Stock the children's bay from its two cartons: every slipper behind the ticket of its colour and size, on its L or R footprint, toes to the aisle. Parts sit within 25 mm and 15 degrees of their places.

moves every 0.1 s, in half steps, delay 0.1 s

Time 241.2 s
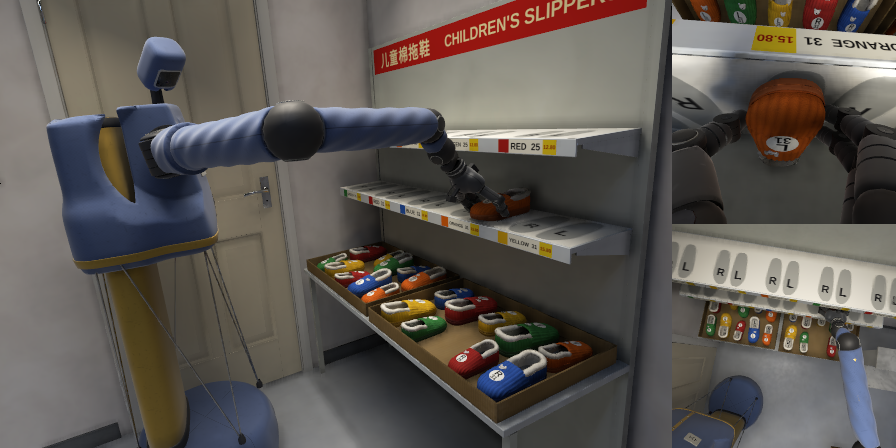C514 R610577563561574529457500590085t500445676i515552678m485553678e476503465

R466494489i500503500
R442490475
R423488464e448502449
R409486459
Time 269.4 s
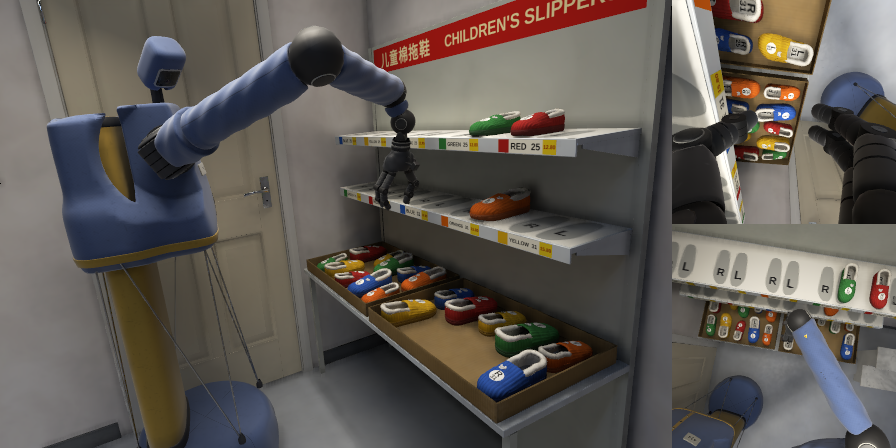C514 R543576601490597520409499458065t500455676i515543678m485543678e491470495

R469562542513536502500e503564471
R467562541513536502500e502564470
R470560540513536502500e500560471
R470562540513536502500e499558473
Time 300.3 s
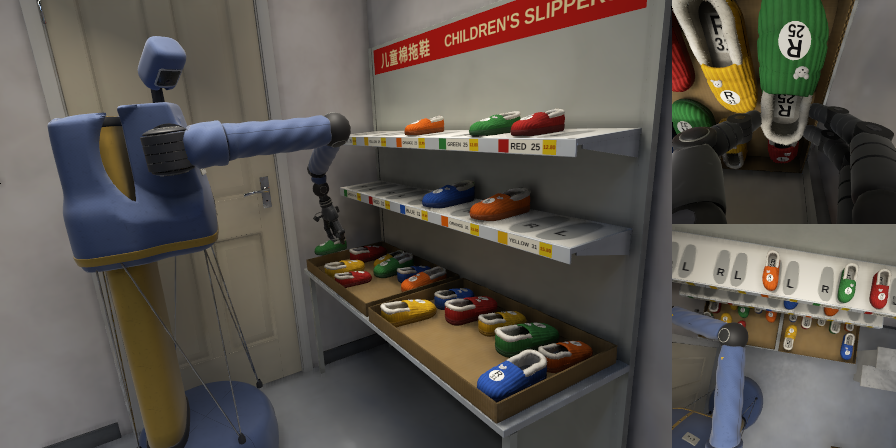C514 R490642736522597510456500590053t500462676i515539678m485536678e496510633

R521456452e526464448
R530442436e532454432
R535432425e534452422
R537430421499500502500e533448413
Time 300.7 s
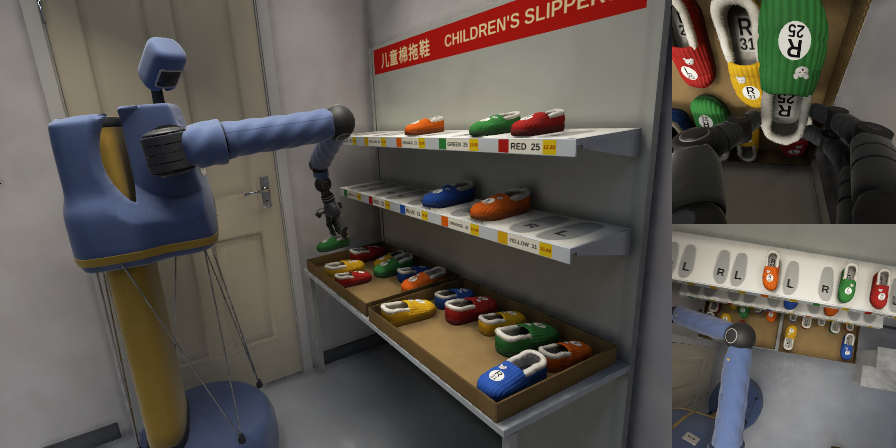C514 R495632725522597511456500590053t500462676i515539678m485536678e503501619

R537432421e529450413
R537430421e524450412
R537428421e521450410
R537430421e516450409
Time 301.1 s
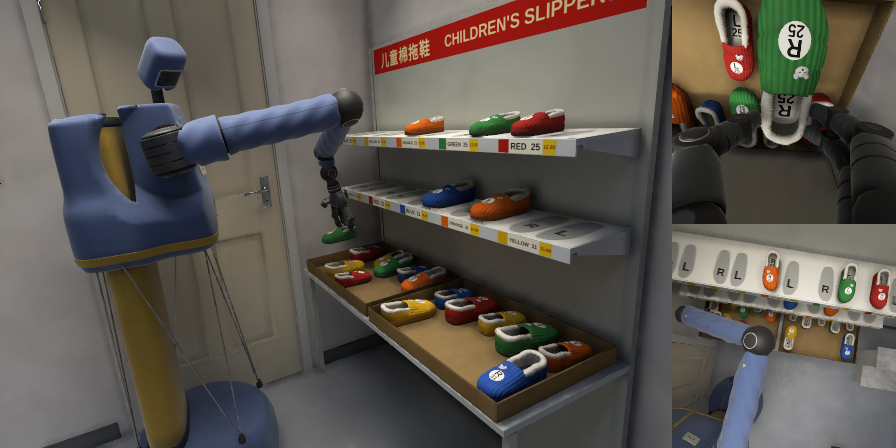C514 R504618707522597511456500590053t500462676i515539678m485536678e508489599

R537430421e511454413
R537428421e508456411
R536430423499502502500e505458409
R536430423e501460406
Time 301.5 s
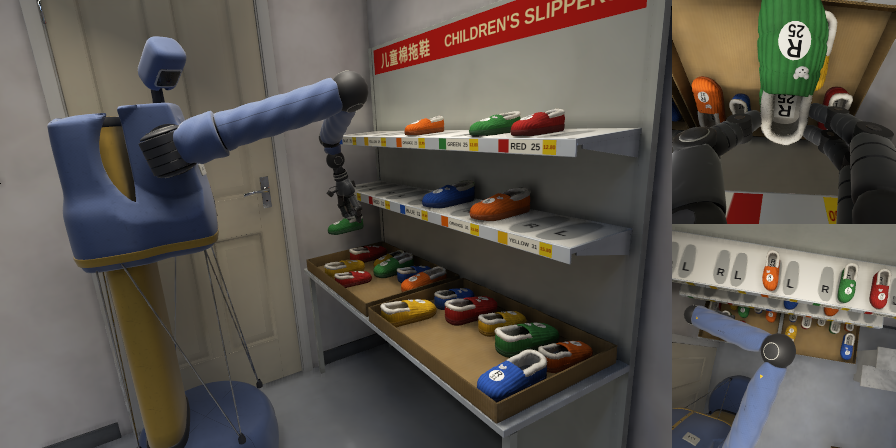C514 R512603690522597511456500590053t500462676i515539678m485536678e510478579

R537430421e496460410
R537430421e494464411
R536430423e489462410
R536428423
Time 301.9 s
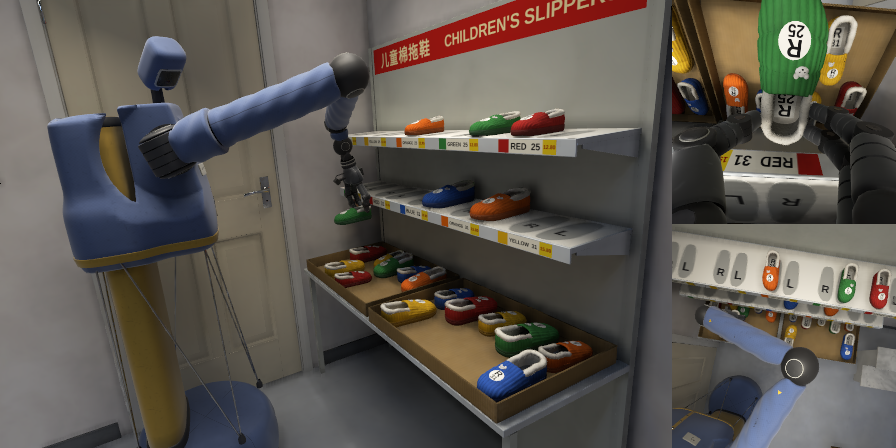C514 R521588672522597511457499590053t500462676i515539678m485536678e508469559

R536430423
R536430423
R536428423e476470418
R536430423e474470421
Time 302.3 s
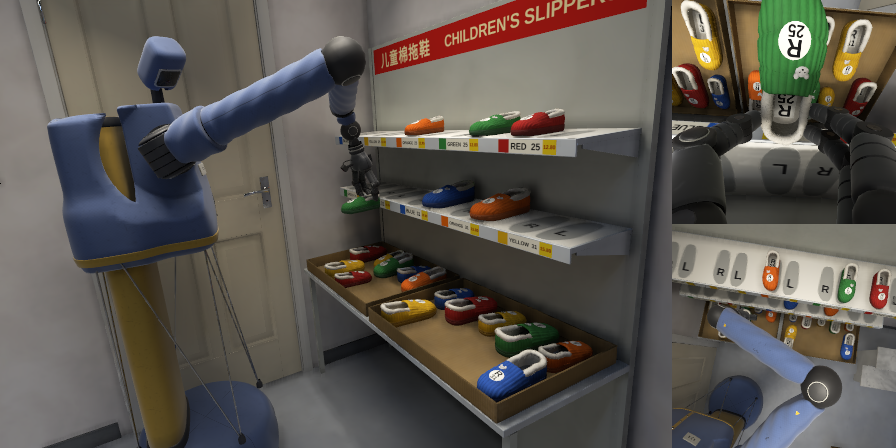C514 R529573655522597511457499590053t500462676i515539678m485536678e504462539

R536428423e473474423
R536428423e472478425
R536430423e471482429
R537430421e470484431
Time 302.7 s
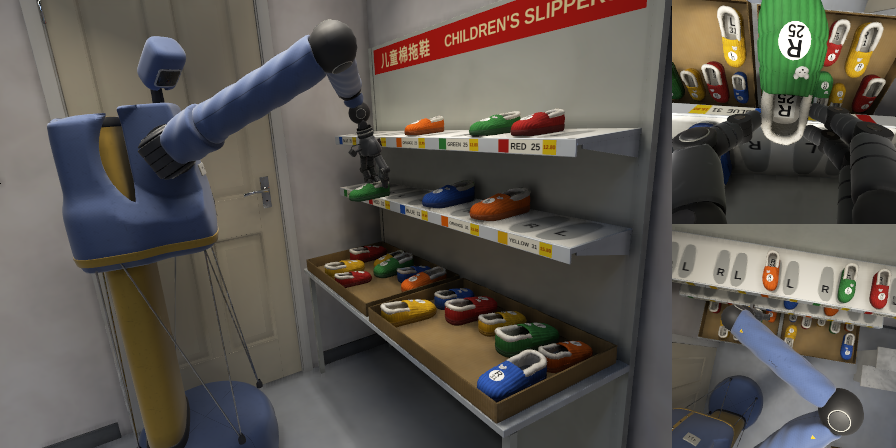C514 R537558638522597511457499590053t500462676i515539678m485536678e497456522

R537428421e469484435
R536428423e469484440
R534430426498502499500e470486448
R533432428e463474455
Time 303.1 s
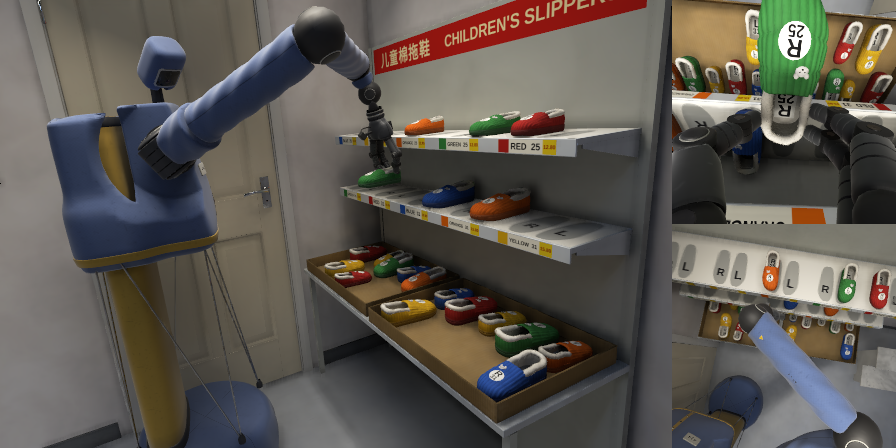C514 R546544620522597511457499590053t500462676i515539678m485536678e490452508

R534434426e456456462
R534432426e448442469
R535430425e452450472
R535428425e453450477
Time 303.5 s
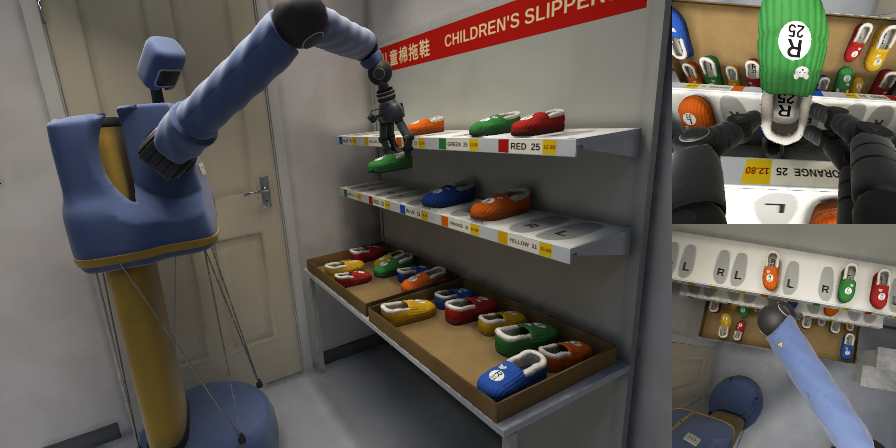C514 R554530604522597511457500590053t500462676i515539678m485536678e479441500

R536428423e458458480
R537428421e466472482
R537430421e475486483
R539430425e482486490
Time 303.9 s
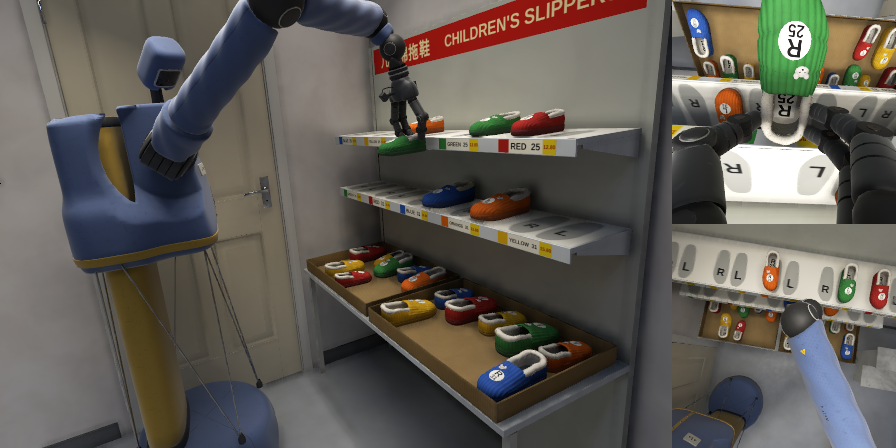C514 R562515587522597511457500590053t500462676i515539678m485536678e470434495

R547440442497502501500
R561452464
R578474500498502499500
R592492529e549498585
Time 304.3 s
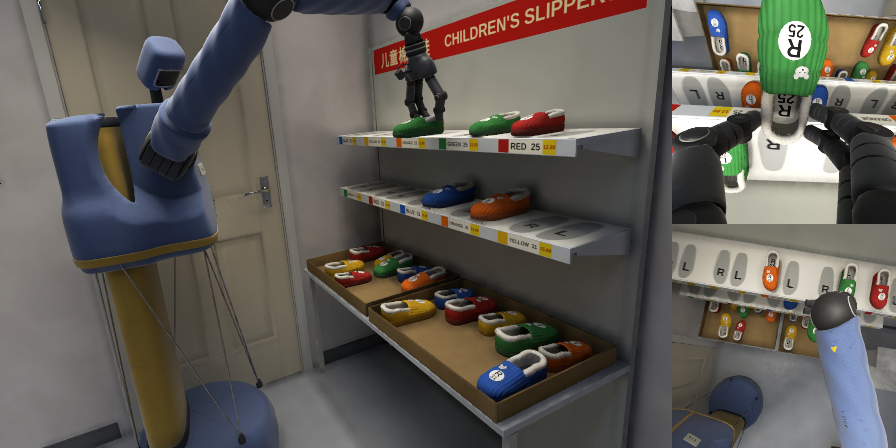C514 R574503575521597511458499591053t500462676i515539678m485536678e472431501

R599504546e556502602
R597506553e560512610
R596508551e563520614
R595508549e560528621
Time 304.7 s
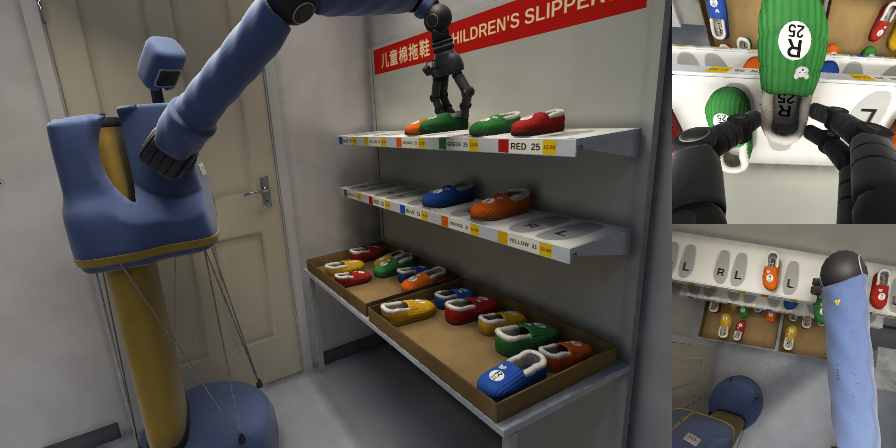C514 R596504584520597510458499591053t500462676i515539678m485536678e484432524

R585510546e556534616
R569516540e547538601
R547518527
R525518517
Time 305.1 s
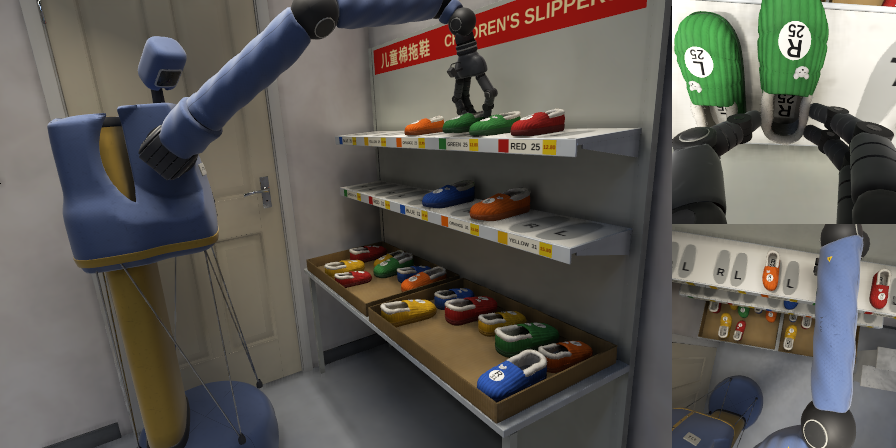C514 R614507592520597510458499591053t500462676i515539678m485536678e492438545

R509510508
hold
hold
Rt500516496i500486497m500488497
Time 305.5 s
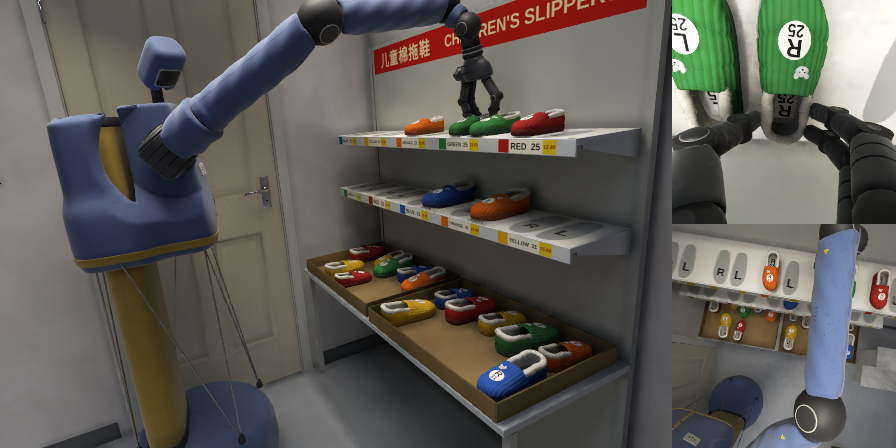C514 R616509594521597510458499591053t500462676i515539678m485536678e493439547

Rt500507499i500494499m500495499
Rt500499500i500501500m500501500
Rt500498500i500502500m500502500
Rt500497500i500503500m500503500
R497504505t500497500i500504500m500504500
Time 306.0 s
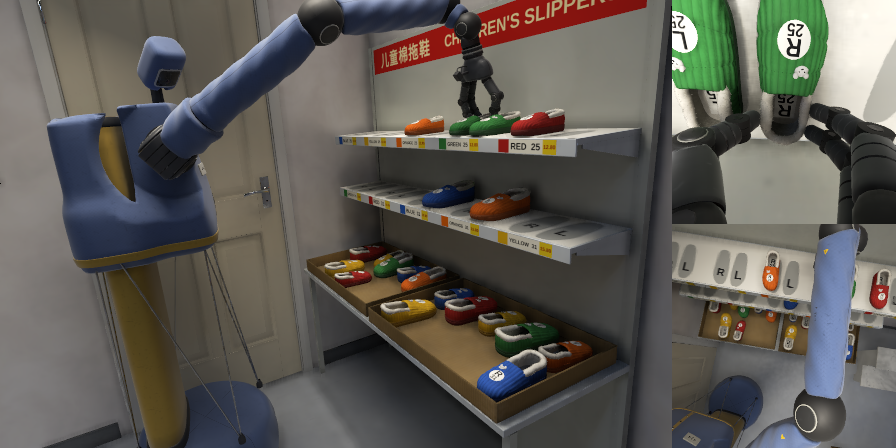C514 R616509594521597510458500591058t500459676i515541678m485539678e493439547

Rt500496500i500504500m500505500
Ri500502500
R493494500
R483494496
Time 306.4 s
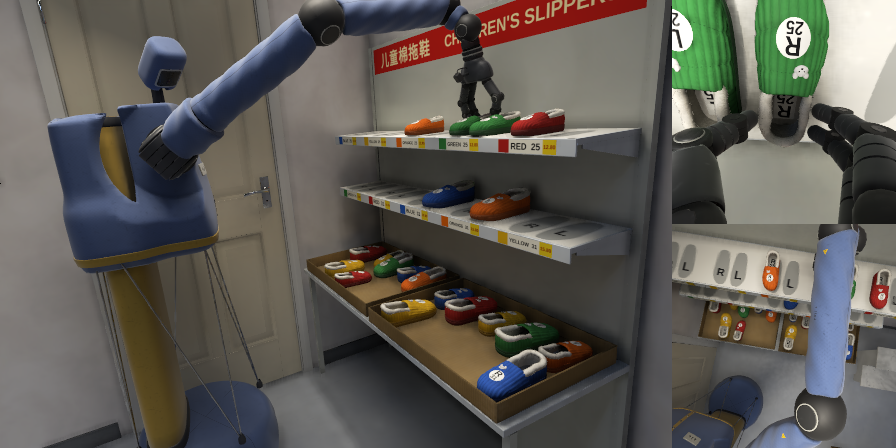C514 R616510594522597510458500591065t500455676i515544678m485543678e493439546

R469494488
R445492477
R421488467
R406484460
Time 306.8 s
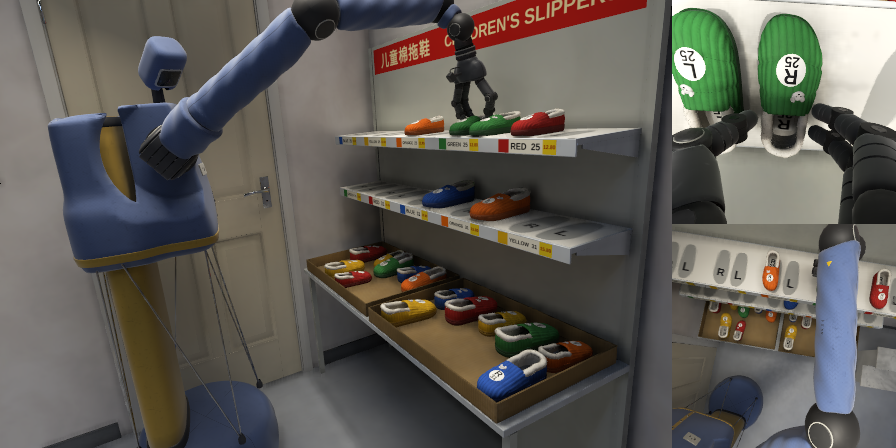C514 R606509589522597510458500591066t500455676i515544678m485543678e488435530

R401484456e454486401
R400486458e453488407
R400488458e453496409
R408500454e457510407
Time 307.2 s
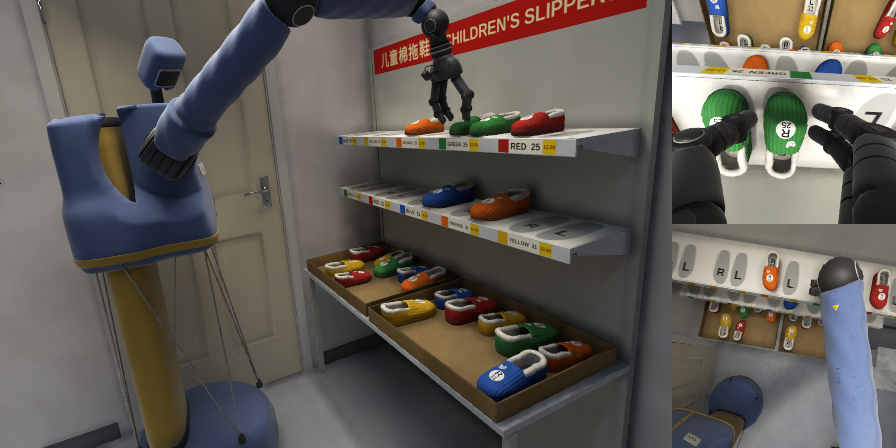C514 R585506580523597510458501591066t500455676i515544678m485543678e476432507

R421518446502500501500e463524406
R448546442501500498500
R476572442502500497500
R497588447503500495500
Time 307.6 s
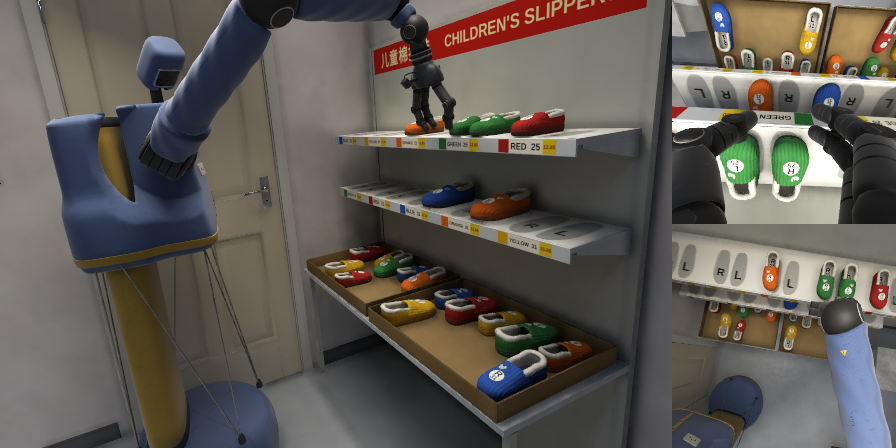C514 R574515567525596511458501591066t500455676i515544678m485543678e469440488

R506592449505500493500e492566434
R509590448503500492500e490564437
R508588450504500491500e493576437
R508590450504500491500e497596434
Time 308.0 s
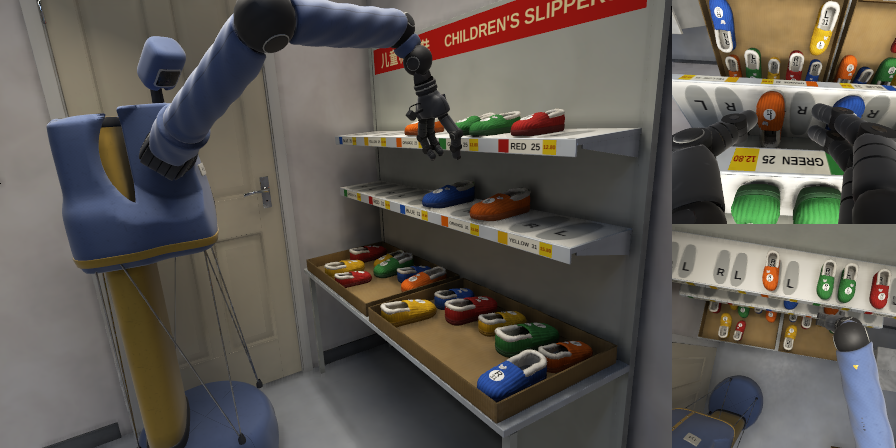C514 R577536556531594514458500591066t500455676i515544678m485543678e467454474

R511590449504500491500e495604436
R511588449504500491500e492602441
R510586451504502491500e486584449
R510586451504502491500e480570455
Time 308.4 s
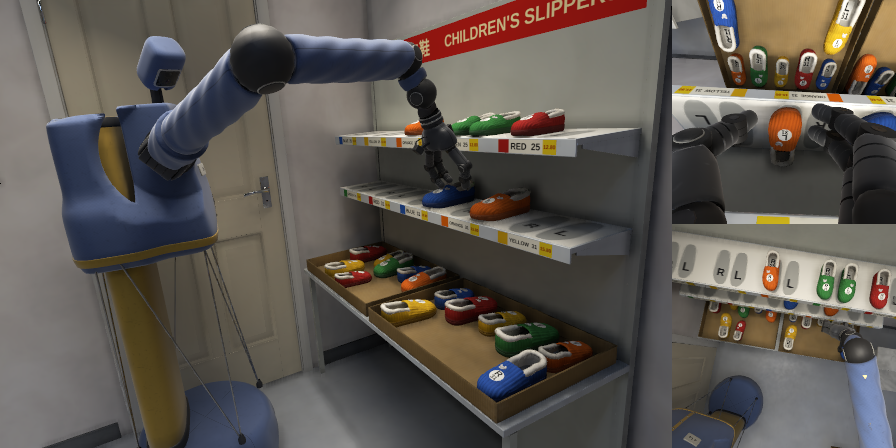C514 R580556545536592516459500591066t500455676i515544678m485543678e465473462

R510586451504500491500e476566457
R508590450504500491500e476560461
R509592448504500491500
R511590449504500491500
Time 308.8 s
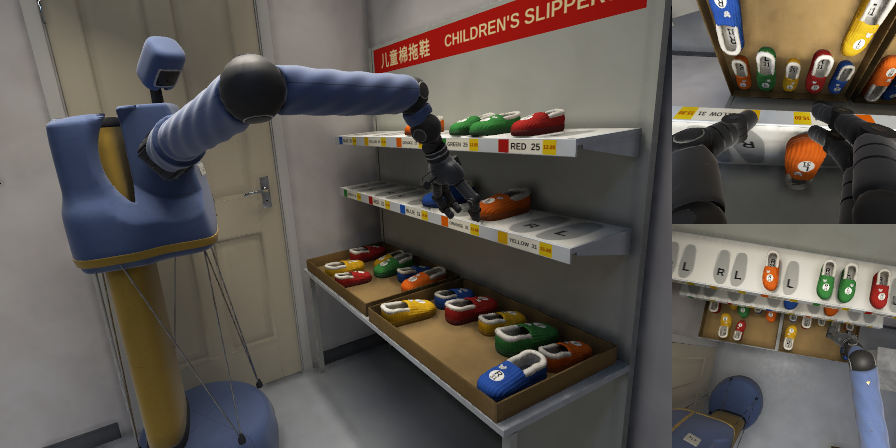C514 R583576533542589518459500591066t500455676i515544678m485543678e460486454

R511590449504500491500
R511590449504500491500
R511588449504502491500e480540479
R509590448504502491500
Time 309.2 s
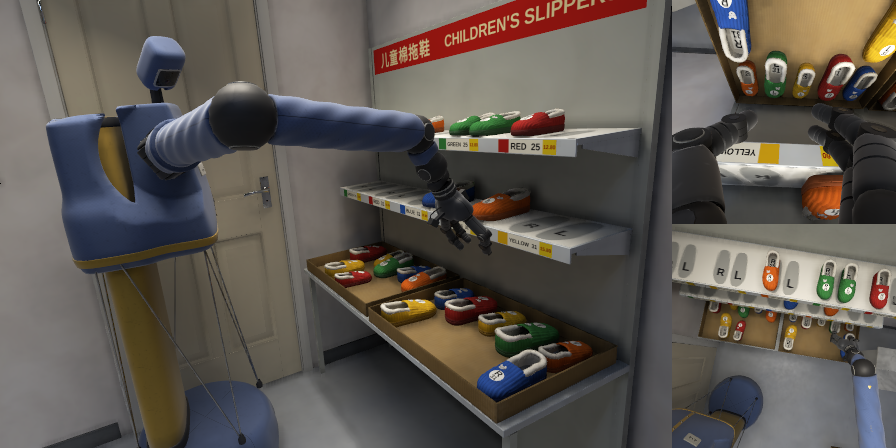C514 R586596522547586520460500592066t500455676i515544678m485543678e456496448

R510586451502500489500
R509592448502500489500
R514590449505500489500e493532493
R512590447505500489500
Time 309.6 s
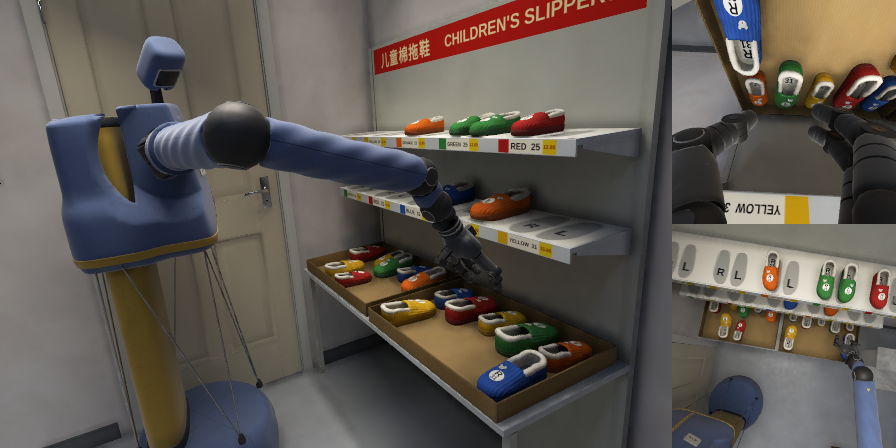C514 R589617511552582522460500592066t500455676i515544678m485543678e453504446

R511588449504500491500
R511588449504500491500
R512588450504500491500e519532511
R511586449502502489500e526530518
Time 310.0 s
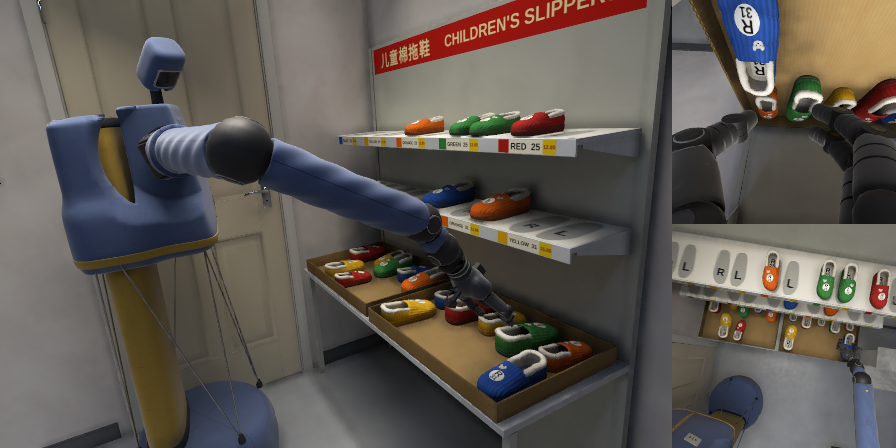C514 R593637499557578525460500592066t500455676i515544678m485543678e455511446

R510580454502502489500e529528522
R508564464503500492500e522538518
R506542477502500494500e512538511
R501522488501500496500e507526507
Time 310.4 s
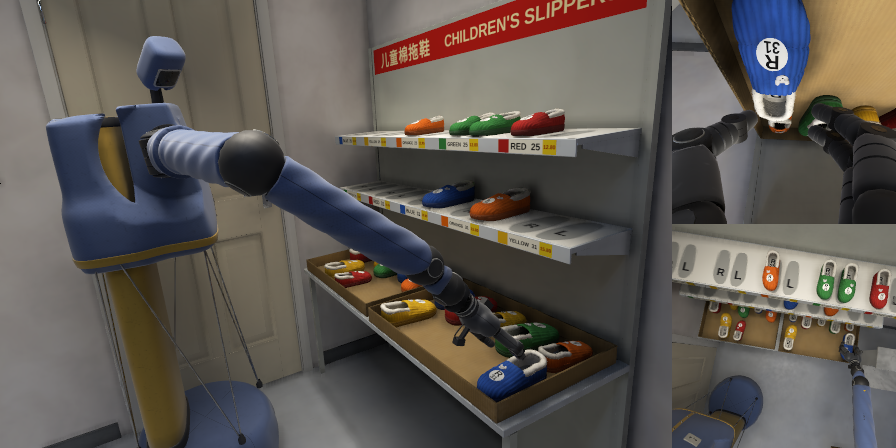C514 R595651491561575526461500592066t500455676i515544678m485543678e458517448

R499504497
hold
hold
hold
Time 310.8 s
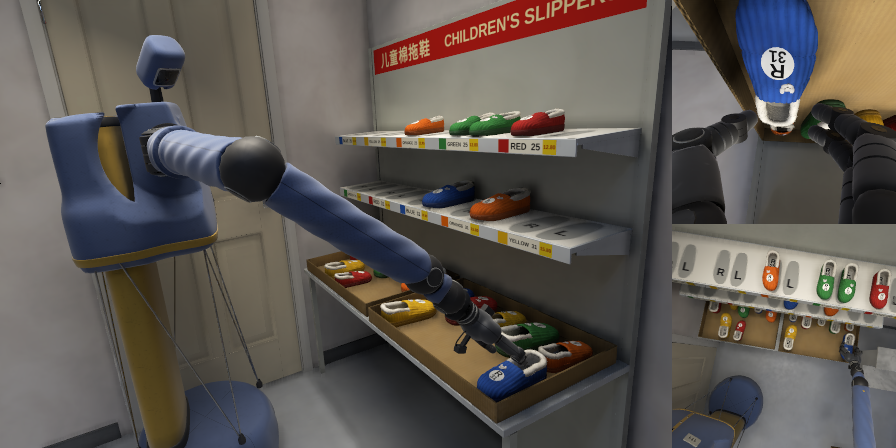C514 R595653490562574526461501592066t500455676i515544678m485543678e458518449

hold
hold
R497494501
hold
R499494502
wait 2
R496508502t500494500i500506500m500506500e508520506
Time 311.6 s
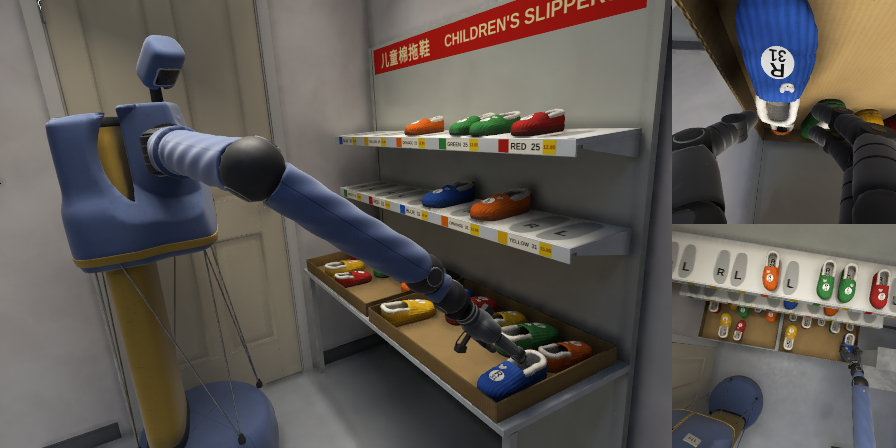C514 R595652491562574526461501592066t500455676i515544678m485543678e458518449

R496522502t500486500i500514500m500515500e509526508
R494540501503500499500t500479500i500520500m500521500e520532516
R496548502t500484500e522534520
R498546503e517544517
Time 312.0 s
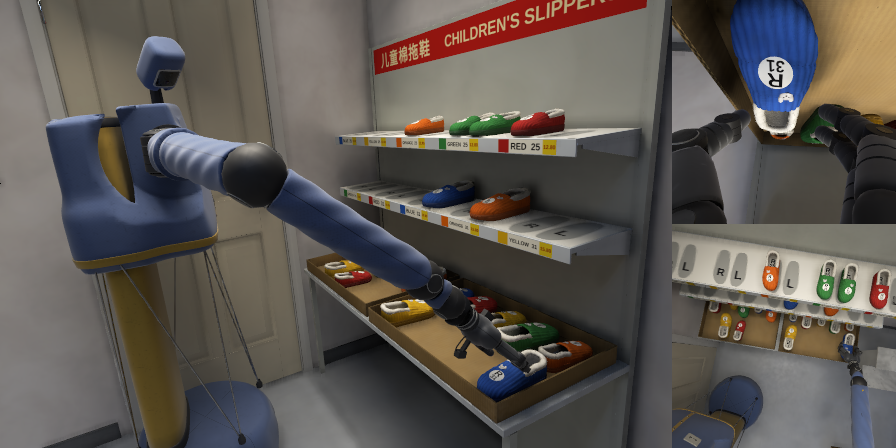C514 R595659491562574527461500592098t500439677i515559679m485560678e460523450

R498530503e508540510
R493512510e499524504
R488500518i500501500e499516502
R487496523
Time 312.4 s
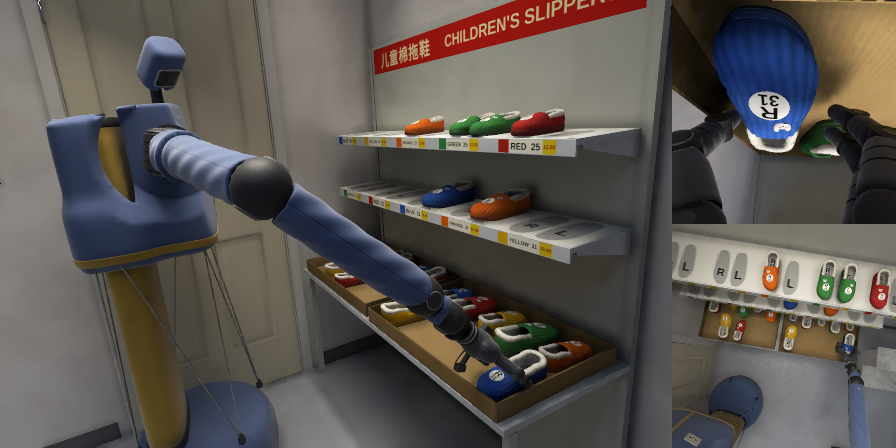C514 R594666492562574527461500592108t500433677i515564678m485565678e459528450

R490494522
R496484512
R498472499
R494458491
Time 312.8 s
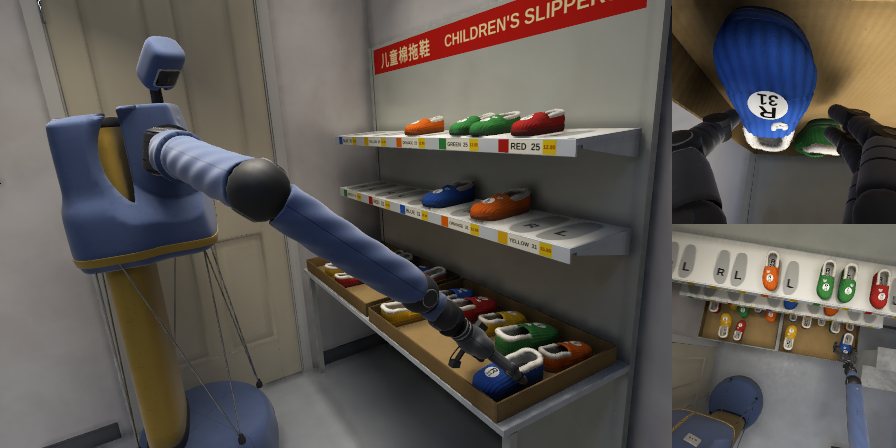C514 R593664495562574526461500592109t500433677i515565678m485565678e458527449

R488448489
R473450479
R462460471
R464470471
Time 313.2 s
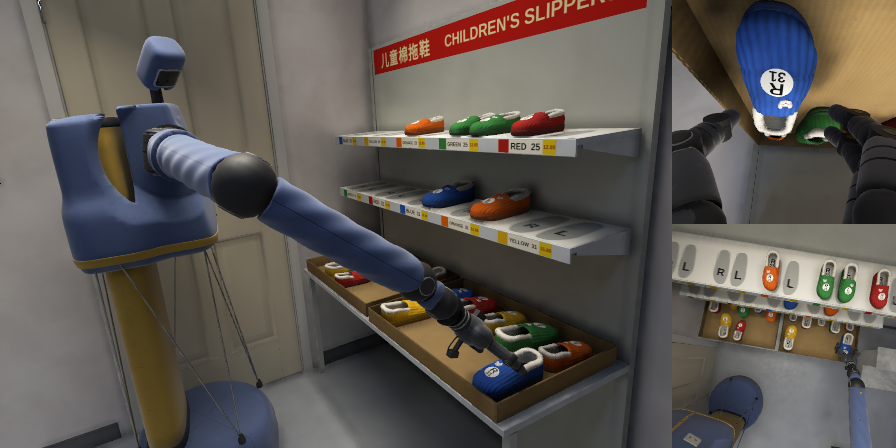C514 R589655491562574526461500592109t500433677i515565678m485565678e449523443

R478480480
R488490492
hold
R497496501
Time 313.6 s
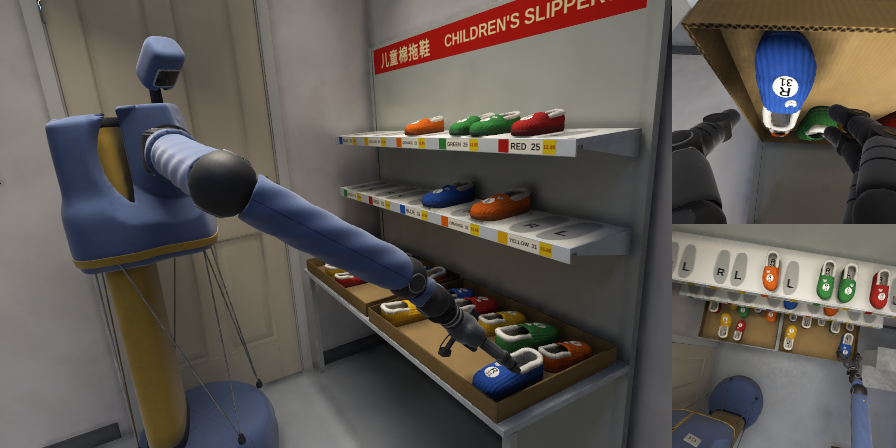C514 R585652488562574527461500592109t500433677i515565678m485565678e445522441

hold
hold
hold
R499514502499502502500t500506500i500496500m500495500
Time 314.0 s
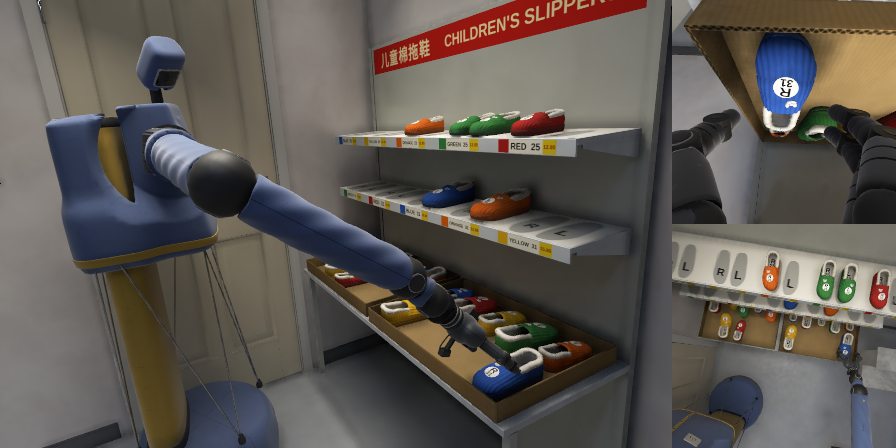C514 R585652487562574527461500592109t500433677i515565678m485565678e445522441

R499534502499506502500
R501558503498506499500i500496500m500495500
R502570501498506499500t500501500i500499500m500499500e548528533
R499564502t500506500i500495500m500495500
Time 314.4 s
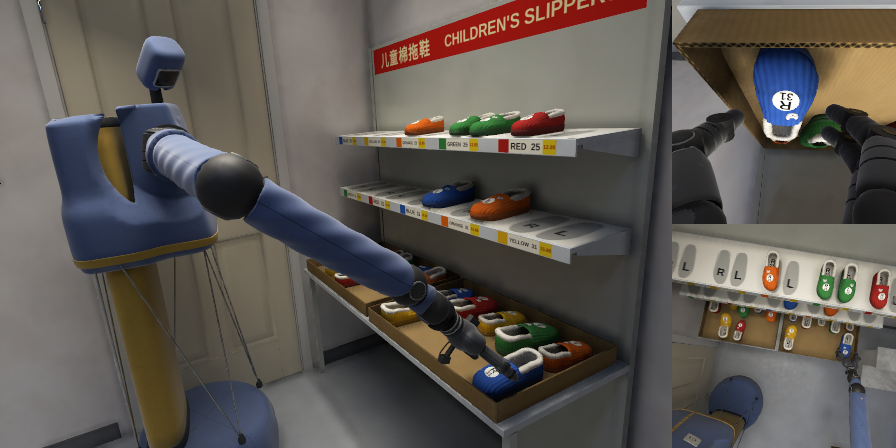C514 R585662488562575524464500593099t500439677i515561678m485560678e451526445

R497544501t500498500i500499500m500499500
R494520498t500505500i500494500m500493500
Rt500498500i500501500m500501500
R499496502i500501500
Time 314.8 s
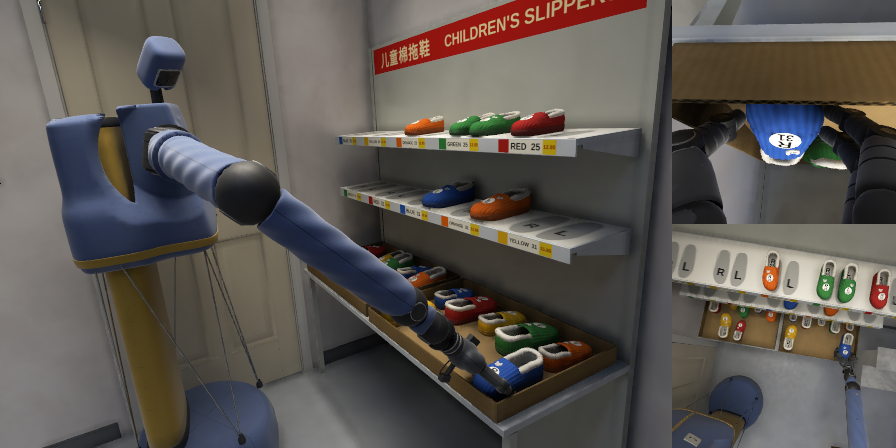C514 R586670487562575523465500594093t500441677i515557678m485556678e454528447

hold
hold
hold
Rt500509500i500492500m500491500
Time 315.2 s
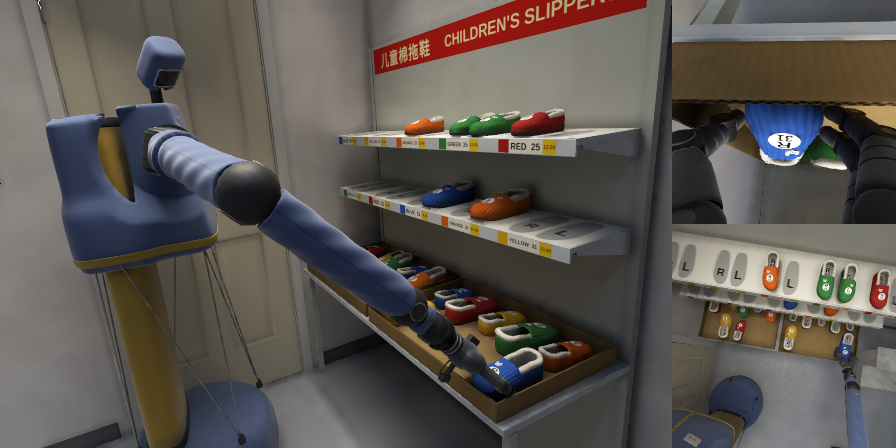C514 R586670488562575523465500594097t500439677i515559678m485559678e454529447

Rt500512500i500488500m500488500
Rt500511500i500488500m500488500
Rt500499500i500488500m500501500
Rt500503500i500499500m500497500
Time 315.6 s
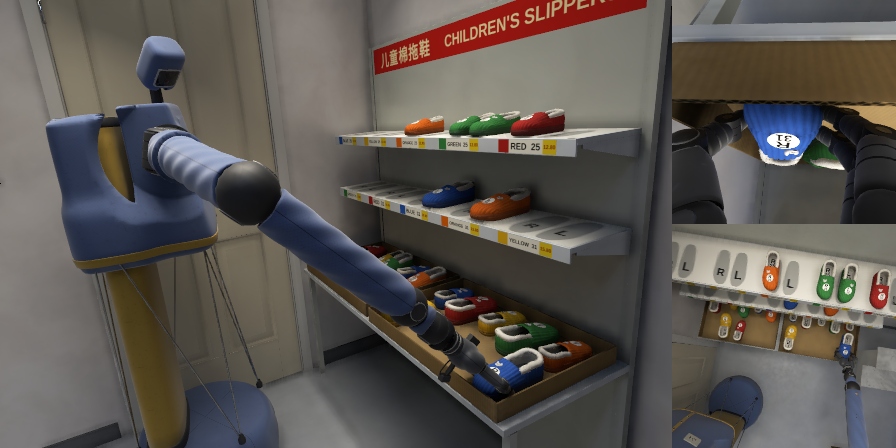C514 R586670488562575523465500594083t500445677i515549679m485552678e454529447

Rt500512499i500495499m500492499
Rt500521498i500491499m500486499
Ri500487499
R497488501t500520497i500485498m500484498
R497476501
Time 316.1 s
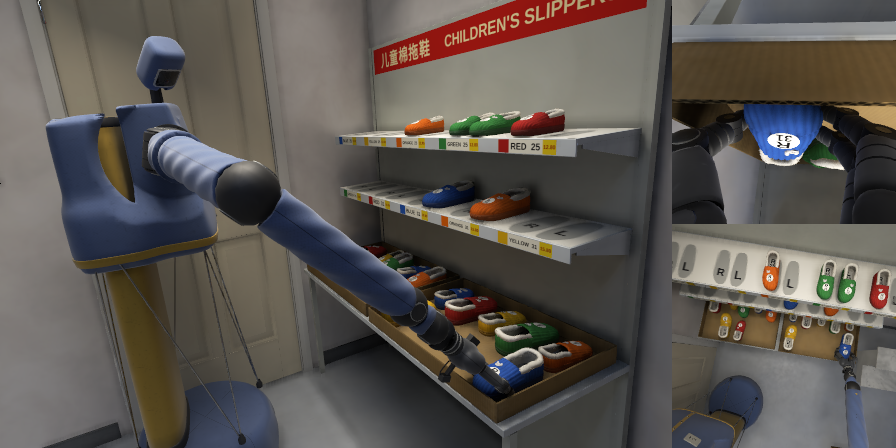C514 R586670488562575523465500594080t500448677i515550678m485551678e454528447

R499458502
R498438503
R499422502
R499420502
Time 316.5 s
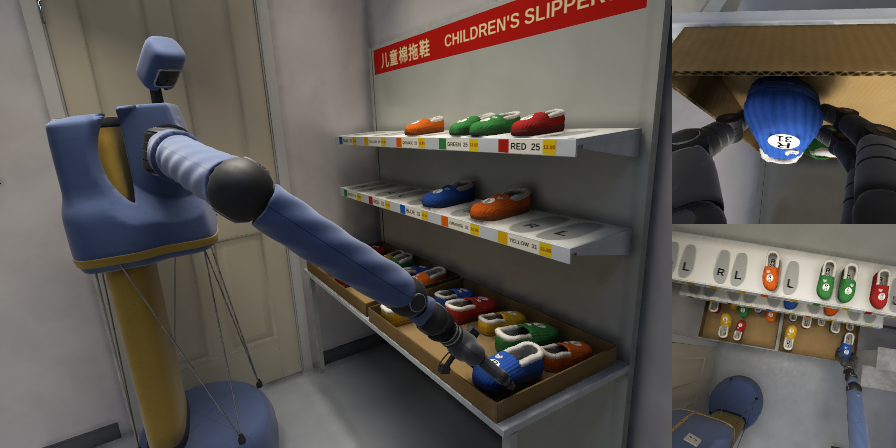C514 R586661487563575523465500594079t500448677i515550678m485551678e449524443

R499432502
R499450502
R499470502
R501484503
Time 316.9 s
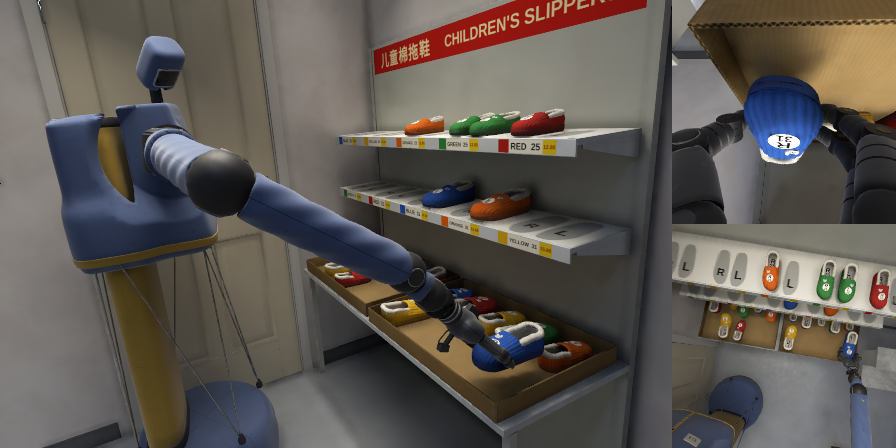C514 R585648487562575523465500594079t500448677i515550678m485551678e444521440

hold
hold
hold
R490488515
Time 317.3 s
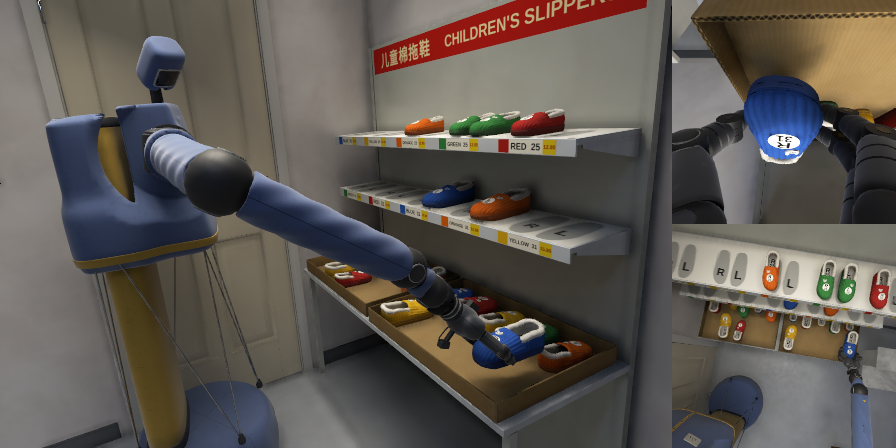C514 R586648488562575523465500594079t500448677i515550678m485551678e444521440

R481478531
R470464550
R462454569500498500500e488488492
R456448581e488484492
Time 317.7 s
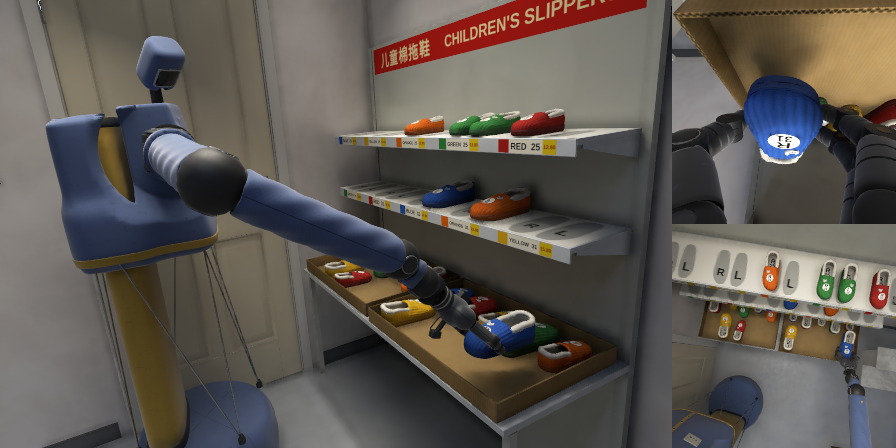C514 R580642497562575523465501594079t500448677i515550678m485551678e440519438

R455446586
R453446586502498501500
R453446586502496501500
R454446588
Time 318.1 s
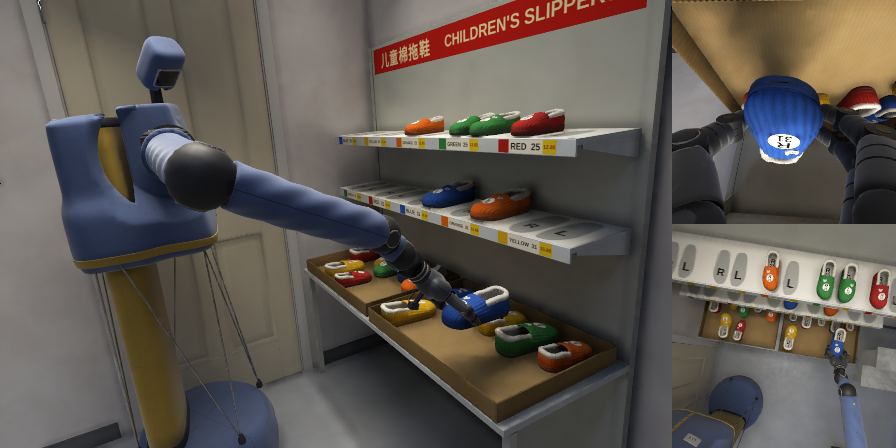C514 R570631516562575524464500593079t500448677i515550678m485551678e437517436

R454444588501498498500
R454444588501498498500
R453446586
R453444586500496500500
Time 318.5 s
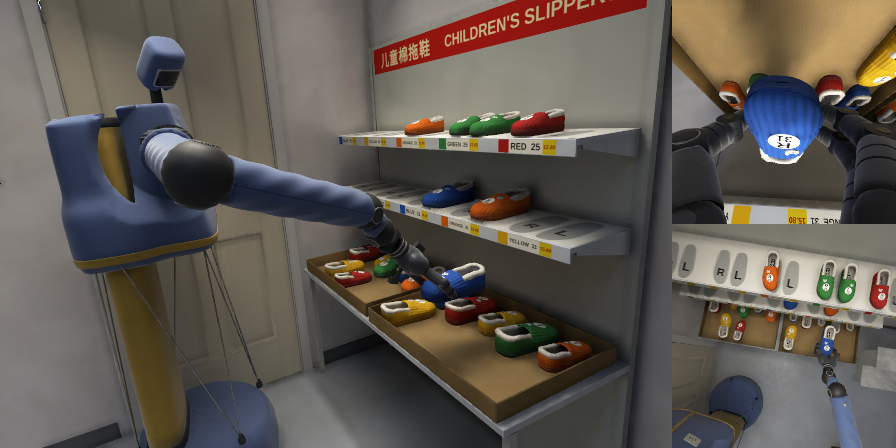C514 R560619534562574525463500593079t500448677i515550678m485551678e437517436

R453446586
R454446588e529488515
R454446588502498501500e532482520
R454444588e536486518
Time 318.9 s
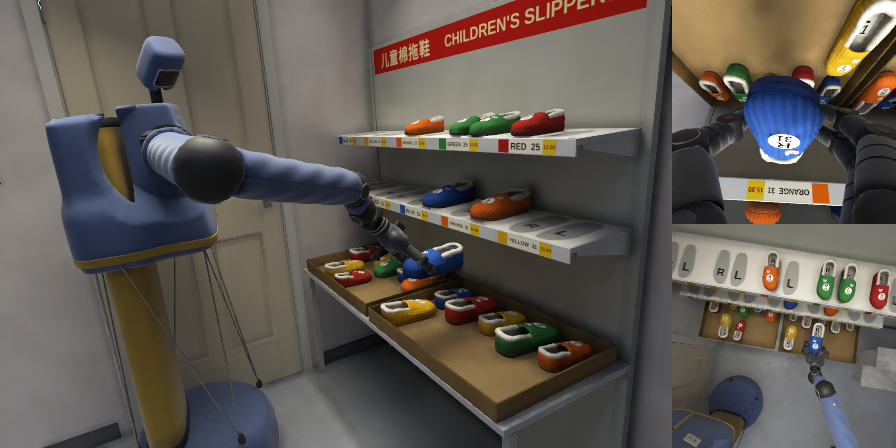C514 R551608553562574526461500592079t500448677i515550678m485551678e443514439

R453444586e543486522
R453446586499498502500e549486531
R454446588e554482535
R451446588500496500500e559476541
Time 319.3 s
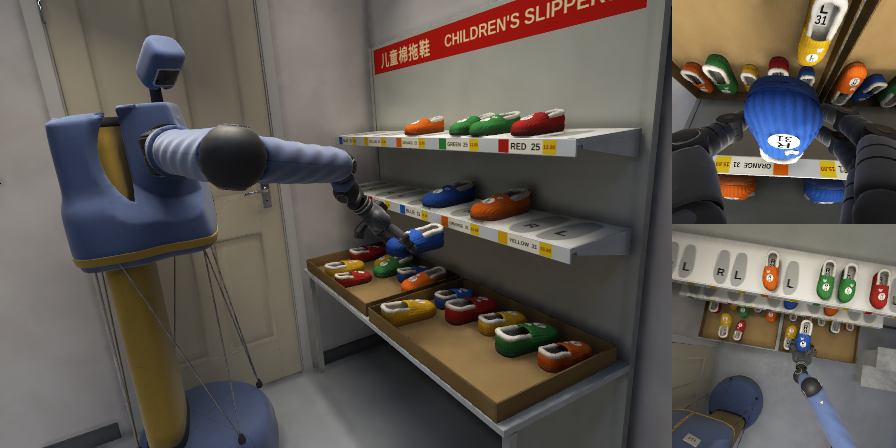C514 R541597571561575526460500592079t500448677i515550678m485551678e454510446

R453446586e560468546
R450440590
R452436591
R453444589499498502500
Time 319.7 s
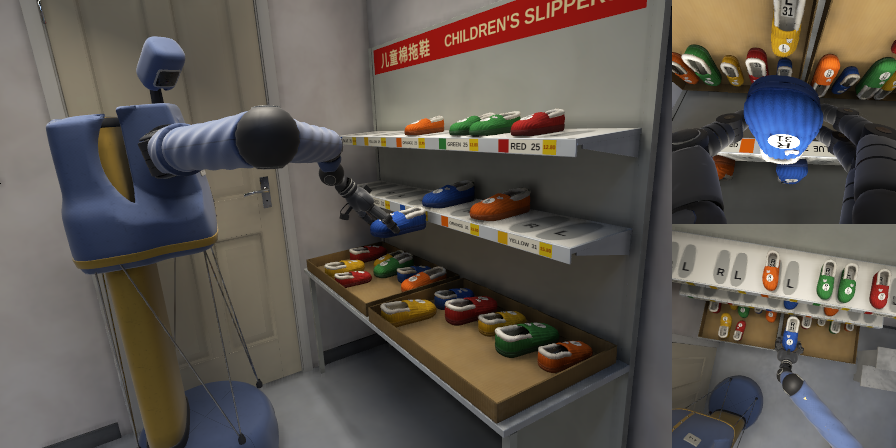C514 R531586590561574528459500591079t500448677i515550678m485551678e470503459

R453444589e574448583
R453444586500498500500e570442589
R457444587e565436596
R477454583
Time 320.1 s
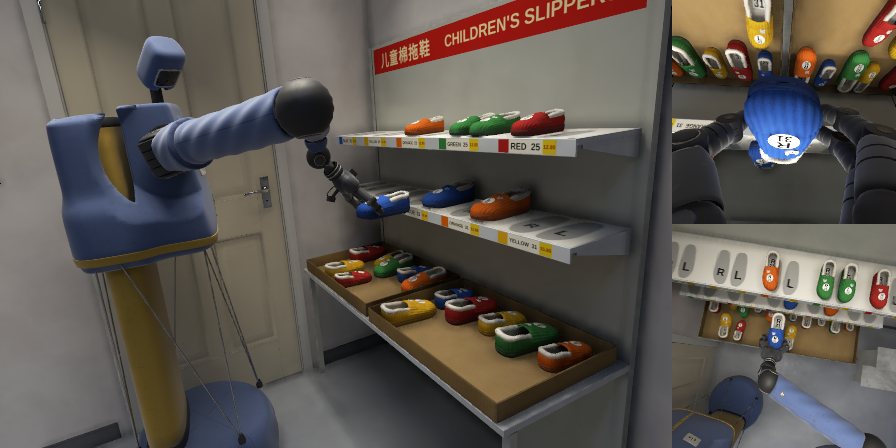C514 R521575608561574529458500591079t500448677i515550678m485551678e486489480

R503464580
R543480568
R574492558500498500500e521506534
R590502550
